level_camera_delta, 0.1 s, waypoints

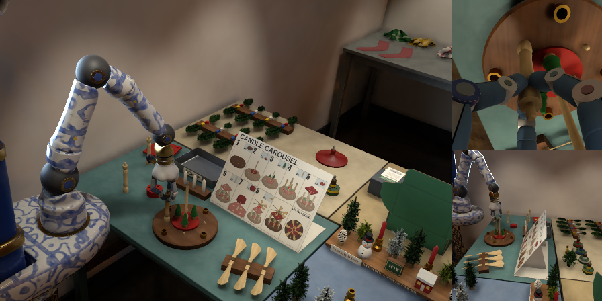R -119 1063 1444, 6 100 1, 97 -6 25, 7, tips 0 -8 144, 9 5 145, -14 8 145. Base. Camera 1937, 4 51 86, 100 -9 0

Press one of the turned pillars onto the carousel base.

R500500500500500501513t500517489i477487483m524486484 B501501500
